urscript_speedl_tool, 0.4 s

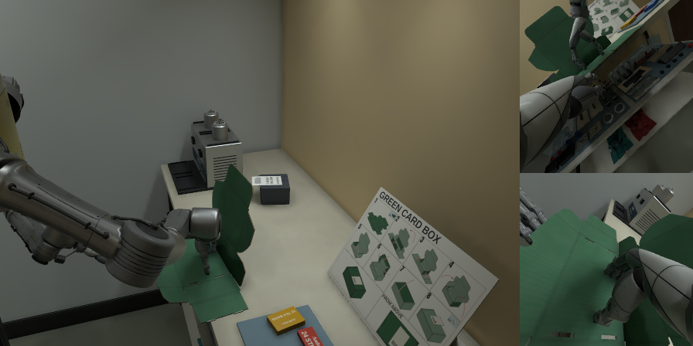R -172 813 1078, 1 100 1, -12 -1 99, 81, tips 11 3 133, 25 99 135, 6 99 135, -11 100 131. L -434 874 1071, 22 97 2, -97 22 -10, 39, tips 30 -105 101, 29 -155 104, 5 -164 111, -19 -154 107. Base. Camera 1651, 0 43 90, 100 1 0

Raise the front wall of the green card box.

speedl(in_tool([0.000, 0.000, 0.000, 0.00, 0.00, 0.00]), a=5) # right
rq_move(50) # right
set_thumb([0.000, 0.000, 0.000]) # right
set_index([0.000, 0.000, 0.000]) # right
set_middle([0.000, 0.000, 0.000]) # right
set_ring([0.000, 0.000, 0.000]) # right
speedl(in_tool([-0.025, -0.091, -0.127, -0.34, -0.01, 0.00]), a=5) # left
rq_move(157) # left
set_thumb([0.000, 0.000, 0.000]) # left
set_index([0.000, 0.000, 0.000]) # left
set_middle([-0.002, -0.002, -0.003]) # left
set_ring([-0.002, -0.002, -0.003]) # left
set_base([0.000, 0.000, 0.000])
